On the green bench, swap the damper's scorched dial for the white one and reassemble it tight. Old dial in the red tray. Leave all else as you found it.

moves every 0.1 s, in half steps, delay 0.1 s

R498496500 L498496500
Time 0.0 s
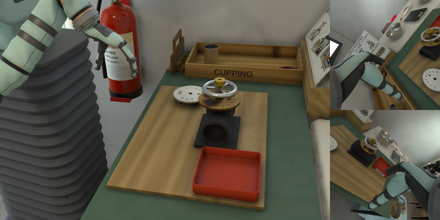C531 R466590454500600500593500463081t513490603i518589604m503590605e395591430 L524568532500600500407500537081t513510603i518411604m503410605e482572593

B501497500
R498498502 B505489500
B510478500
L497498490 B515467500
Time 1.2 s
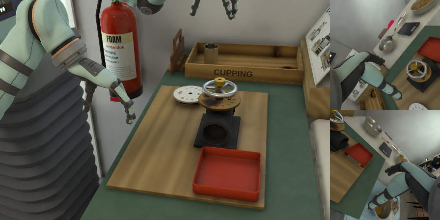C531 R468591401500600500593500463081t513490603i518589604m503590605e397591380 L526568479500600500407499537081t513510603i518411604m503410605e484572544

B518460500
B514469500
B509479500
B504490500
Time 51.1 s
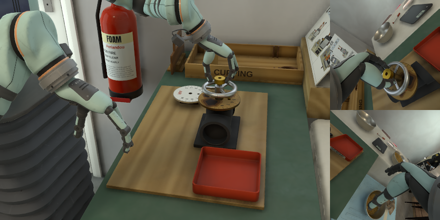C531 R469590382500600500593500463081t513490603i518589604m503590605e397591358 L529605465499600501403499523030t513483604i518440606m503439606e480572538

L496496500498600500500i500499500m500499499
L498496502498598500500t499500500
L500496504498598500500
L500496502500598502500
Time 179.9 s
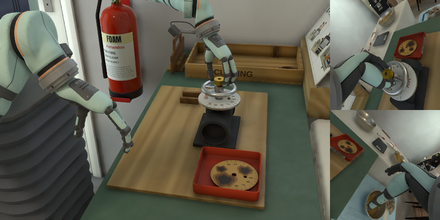C531 R469590382500600500593500463081t513490603i518589604m503590605e398591358 L529606466499600500427499569032t513483605i518438606m503438605e480562549

L502496500500396498500
L500496500500396498500
L500496502502396500500
L500496502504398500500
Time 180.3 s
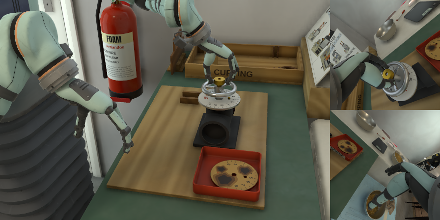C531 R469590382500600500593500463081t513490603i518589604m503590605e398591358 L530606466500600499400500496032t513483605i518439606m503438605e482568539

L500496500504410500500
L498496500502428500500
L498496500502458500500
hold
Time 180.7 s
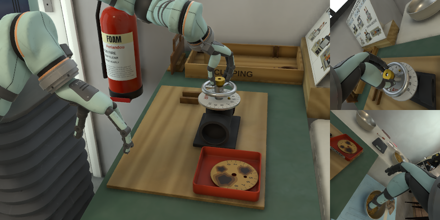C531 R469591382500600500593500463081t513490603i518589604m503590605e398591358 L530606466500600499420500440032t513483605i518439606m503438605e484573523

hold
hold
hold
L498498500500504500500t500497500i500504500m501503500
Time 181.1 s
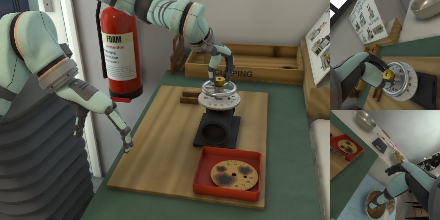C531 R469590382500600500593500463081t513490603i518589604m503590605e397591358 L530606466500600500422500438032t513483605i518439606m503438605e484573521

L496498500500510500500t500495500i500506500m501505500
L496496500500526500500t500495500i500507500m500505500
L496496502500546500500t500495500i500507500m500505500
L496498502500572500500t499500500i500502500m500505500
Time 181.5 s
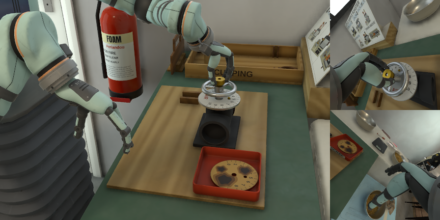C531 R469591382500600500593500463081t513490603i518589604m503590605e397591358 L530606466500600500413500450024t513480605i518444606m503443605e484573523

L496498500500594500500t499497500i500504499m500501500
L496498502500602500500t500493498i500506498m500501499
L496498502498604500500t500488497i500509497m500502498
L496498500498604500500t500488496m500503498
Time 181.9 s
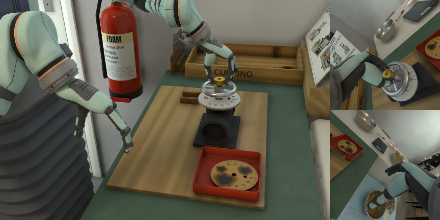C531 R469590382500600500593500463081t513490603i518589604m503590605e397591358 L530606466500600501402500518022t514479605i518445606m503444605e482569539

L496498502500604500500t500489497i499509497
L496496502500602502500
L498496502498602502500
L498496502498602502500
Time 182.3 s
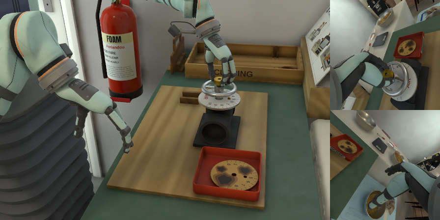C531 R469590382500600500593500463081t513490603i518589604m503590605e397591358 L529606466500600501444499583021t513478604i518445606m503444605e480562549

L498496502498602500500
L500496502498602500500
L500496502498602502500
L498496500500590502500
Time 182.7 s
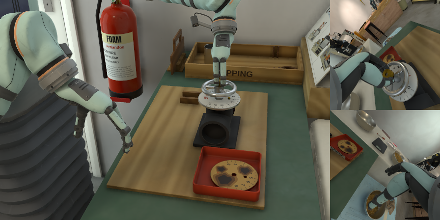C531 R469590382500600500593500463081t513490603i518589604m503590605e398591358 L529606466500600500519500598021t514478604i518445605m503444605e484561542

L498496500500574500500
L498494500500544500500
hold
hold
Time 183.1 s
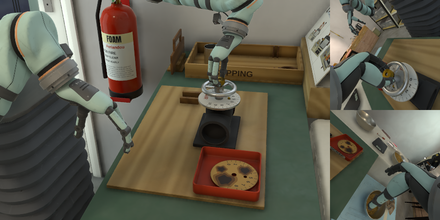C531 R469591382500600500593500463081t513490603i518589604m503590605e398591358 L529606467500600499559501580021t514478604i518445605m503444605e489560529

L498498498500496500500t499492498i500507498
L498500498500490500500t500497500i500502500m500501500
L498500498500474502500t500501500i500499500m500499500
L500500498500454502500t500501500i500498500m500498500
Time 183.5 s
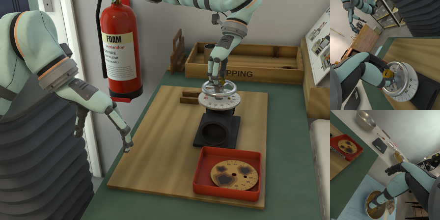C531 R469590382500600500593500463081t513490603i518589604m503590605e398591358 L529606466500600499554500584022t514479605i518445606m503444605e489560530

L498500500502428500500t500501500i500498500m500497500
L498498500502408500500t500502500i500497500m500497500
L496496500498402500500t500503500i500497500m500497500
L496496500498400498500e478494552
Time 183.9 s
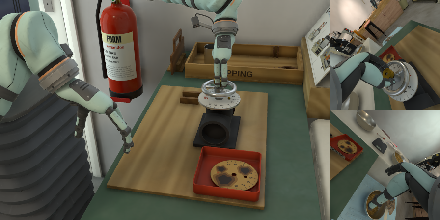C531 R469590382500600500593500463081t513490603i518589604m503590605e397591358 L530607466500600501498499600028t514482605i518442606m503441605e484561542

L496496498498400498500t500501500i500497500
L498496498498400500500
L500498498500400500500t499500500m500499501
L500498498500400500500
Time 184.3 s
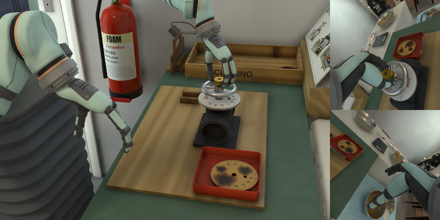C531 R469590382500600500593500463081t513490603i518589604m503590605e398591358 L529607466499600500429499571032t514483605i518438606m503439605e481560550

L502496500500398498500m500499500
L502496500500398498500
L500496500502398500500
L500496502502400500500
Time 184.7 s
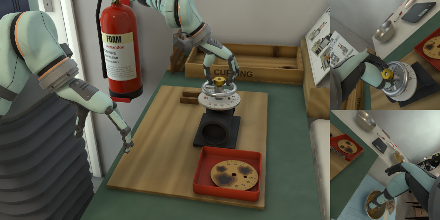C531 R469590382500600500593500463081t513490603i518589604m503590605e398591358 L530607466500600499400499491032t513483605i518438606m503438605e484567536

L498496502502412500500
L498496500504430500500
L498498500504460500500
L498498500502486500500
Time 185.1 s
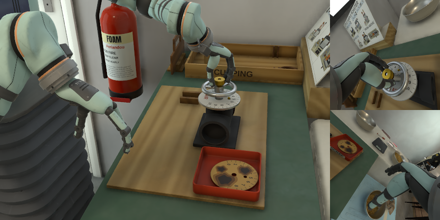C531 R469591382500600500593500463081t513490603i518589604m503590605e398591358 L530607466500600500417500445032t513483605i518438606m503438605e485570525

hold
hold
L498496502500504500500t500497500i500504500m500502500
L498496500500510500500t500495500i500506500m500504500
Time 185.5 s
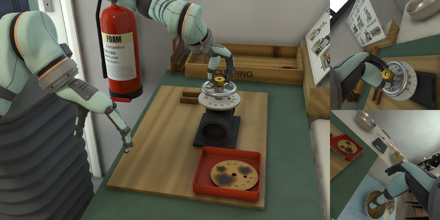C531 R469590382500600500593500463081t513490603i518589604m503590605e398591358 L530607466500600500418500442032t513483605i518438606m503438605e486570523

L498498500500524500500t500495500i500506500m500504500
L498498500500542500500t500495500i500506500m500504500
L496498502500564500500t499500500i500506500m500504501
L496496502500582500500i500502499m500504500
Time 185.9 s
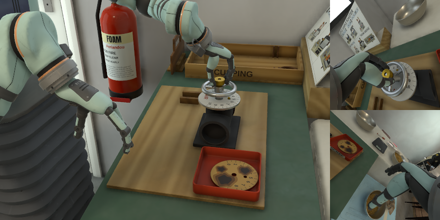C531 R469591382500600500593500463081t513490603i518589604m503590605e398591358 L530607466500600500406500465023t513479605i518444606m503443605e485570527

L496498502500590500500t500496499i499504499m500500499
L496498502498588500500t500490498i499506498m500500499
L496496500498578500500t501486497i499509498m500501499
L498496502500564500500t500488497
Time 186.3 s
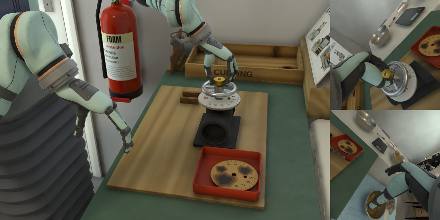C531 R469590382500600500593500463081t513490603i518589604m503590605e398591358 L529607466500600500404500529022t513479605i518444606m503443605e482566542

L498496502498538500500m500503499
hold
L500496502i500509497
Lt499492498i500507498m501502500
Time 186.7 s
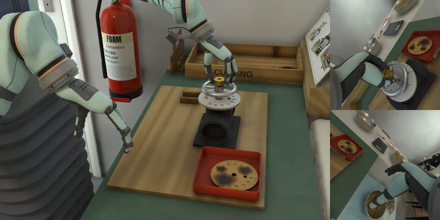C531 R469590382500600500593500463081t513490603i518589604m503590605e398591358 L529607466500600499414501551021t514478605i518445606m503444605e481563547

L500496502500502500500t499489497i499509497m501503499
L500496502500510500500t500481494i499513495m501505498
L498496502500518500500t500475491i499517494m500507497
L498496502500530500500i499516494
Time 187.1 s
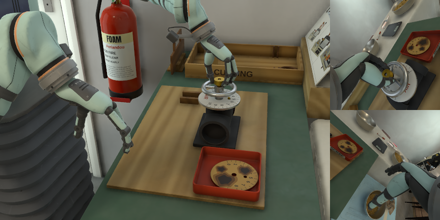C531 R469590382500600500593500463081t513490603i518589604m503590605e398591358 L529607466500600499417501556020t514478604i518446605m504445605e481563548

L500496502500540500500
L500496502500542500500
L500496502500542500500
L500496502500544500500
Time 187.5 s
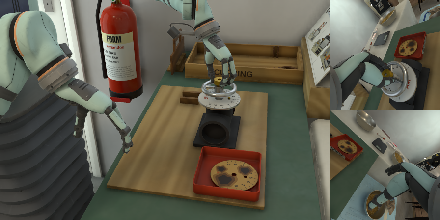C531 R469590382500600500593500463081t513490603i518589604m503590605e398591358 L529607466500600500436500577019t515477604i518446605m503445604e481561550

L500496502500544500500
L500496502500544500500
L500496502500544500500
L500496502500540500500
